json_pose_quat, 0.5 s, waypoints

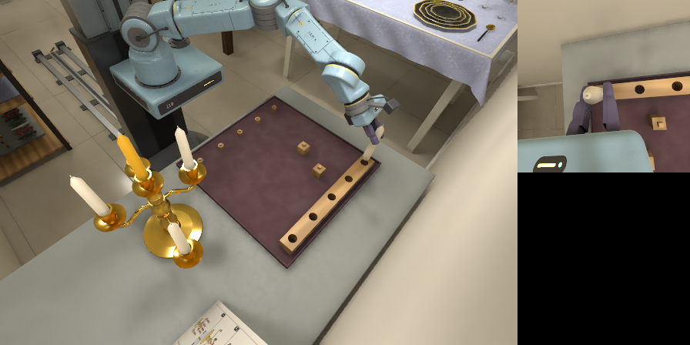R 825 180 147, 72 5 -70, 7 -100 0, 17. Camera 941 -390 684, -39 42 -82, 72 70 2
{"arm": {"position": [0.825, 0.180, 0.147], "rotation": [0.014, -0.920, -0.033, -0.389], "gripper": 0.017}}

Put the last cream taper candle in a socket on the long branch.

{"arm": {"position": [0.715, 0.037, 0.193], "rotation": [-0.021, -0.921, 0.045, -0.387], "gripper": 0.000}}
